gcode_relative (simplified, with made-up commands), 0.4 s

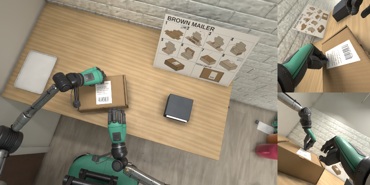R 492 -74 990, 82 28 -50, 48 14 87, 16, tips 15 31 124, 21 62 126, 4 62 125, -13 63 122, -27 65 109. L 635 30 945, 22 -3 -97, -50 85 -14, 0, tips 13 -45 123, 22 -51 126, 3 -51 125, -12 -51 121, -28 -53 110. Base. Camera 381 -216 1874, 25 5 -97, 21 -98 0

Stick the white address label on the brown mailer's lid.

T1 G91 G1 X2.2 Y-25.4 Z10.5 A0.0 B0.0 C0.0 S16.2
T2 G91 G1 X-21.5 Y-8.7 Z14.1
T2 M100 (thumb) 0.2 3.0 0.7
